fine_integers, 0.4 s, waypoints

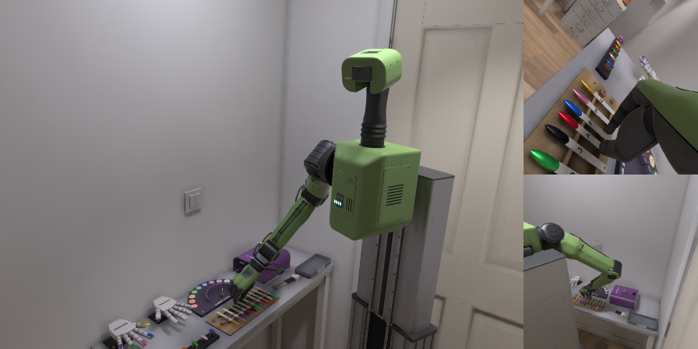R 233 -424 47, 18 -27 -95, 93 36 8, 4, tips 15 33 125, 16 60 125, 6 44 74, -10 40 66. Base. Camera 802 750 902, -47 -84 -26, -88 48 3
23310,-42379,4651,16076,23245,-1718,381,1471,3308,12471,1573,6007,12524,615,4371,7425,-1014,4030,6579,0,0,0

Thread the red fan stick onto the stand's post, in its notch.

23149,-42510,2383,15936,22853,-1730,404,1468,3303,12472,1506,6067,12549,611,4357,7420,-1014,3999,6537,-9,0,-2
